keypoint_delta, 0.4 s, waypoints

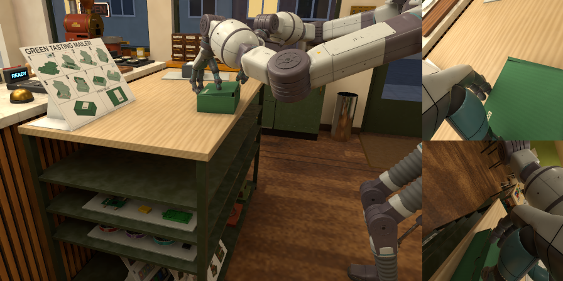R 135 253 1283, -45 89 4, -15 -3 -99, 51, tips 21 22 153, 30 93 155, 6 93 154. L -6 301 1287, 22 95 -21, 67 -30 -67, 96, tips 20 1 153, 30 -116 155, 6 -115 155. Base. Camera 1240, 0 39 92, 100 -1 0

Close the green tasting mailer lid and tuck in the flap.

R466531511501501501493495494t500499501m500500500 L501503494496508513496496504t501499500i500501500m500498500 B500500500
